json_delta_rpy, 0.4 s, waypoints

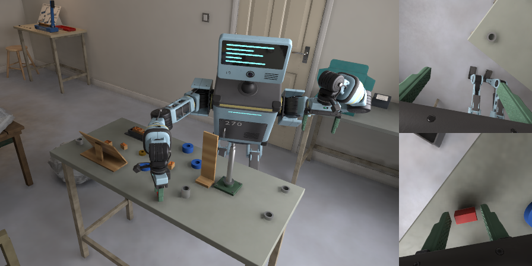R 689 -321 25, 0 -1 -100, -88 -48 1, 50. L 447 302 287, 0 1 -100, 0 -100 -1, 110. Base. Camera 1619 -45 858, -87 -11 -49, -15 99 5

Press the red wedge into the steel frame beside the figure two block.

{"right": {"position": {"x": 0.0, "y": 0.1, "z": 0.0}, "grip": 0.20}, "left": {"position": {"x": -0.2, "y": 0.1, "z": 0.1}}}
